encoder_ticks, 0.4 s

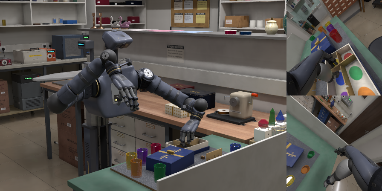R joints 85 54 -45 102 69 -102 36, 549 -308 356, 0 0 -100, 100 0 0, 96, tips 15 -12 123, 21 106 124, 4 106 125, -13 107 122, -28 104 102. L joints 45 41 -45 101 84 -78 -42, 492 139 60, 0 0 -100, -9 100 0, 19, tips 15 -30 124, 23 -64 126, 6 -64 125, -10 -40 66, -21 -39 59. Torso joints 692. Base. Camera 1796 -1343 737, -73 66 -21, 67 74 -1
3014,2668,1534,3207,2831,883,2455,96,15,-12,123,21,106,124,4,106,125,-13,107,122,-28,104,102,2561,2519,1538,3196,3006,1161,1572,19,15,-30,124,23,-64,126,6,-64,125,-10,-40,66,-21,-39,59,692,0,0,2048

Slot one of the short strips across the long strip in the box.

3014,2668,1534,3208,2831,883,2455,96,15,-12,123,21,106,124,4,106,125,-13,107,122,-28,104,102,2561,2519,1538,3196,3005,1161,1572,0,18,-51,120,21,-48,121,5,-49,118,-10,-40,66,-21,-39,59,692,0,0,2048
